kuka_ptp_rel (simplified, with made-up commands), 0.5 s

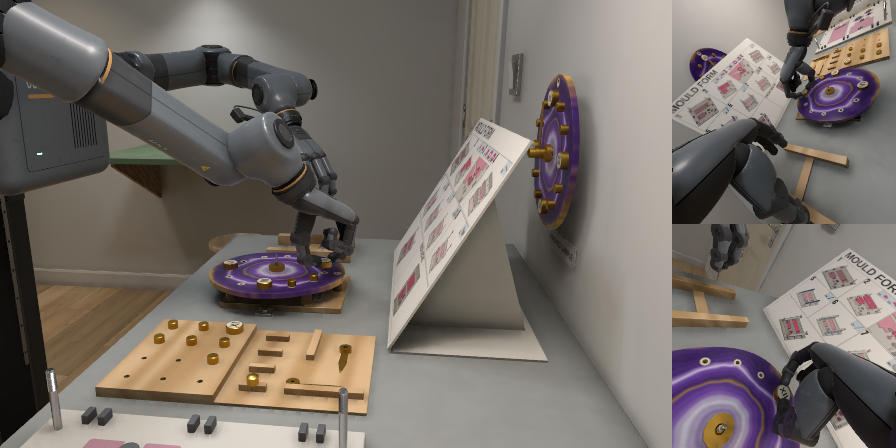R joints 93 61 -108 109 62 -28 48, 607 -74 39, 0 -1 -100, 78 62 0, 8, tips 17 29 108, 25 61 109, 6 45 63, -13 42 57. L joints 67 87 -70 115 -89 43 -173, 507 156 101, -1 0 -100, -80 60 0, 82, tips 17 3 124, 28 -96 124, 6 -96 125, -17 -96 121. Torso joints 626. Base. Camera 765 -876 313, -17 95 -25, 98 18 0

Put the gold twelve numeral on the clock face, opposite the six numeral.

R: PTP_REL {A1 -1.34, A2 -0.57, A3 0.08, A4 -0.84, A5 -1.45, A6 0.50, A7 0.55}
R: GRIP(0.0)
L: PTP_REL {A1 0.02, A2 -0.10, A3 -0.02, A4 -0.09, A5 -0.03, A6 0.04, A7 0.01}
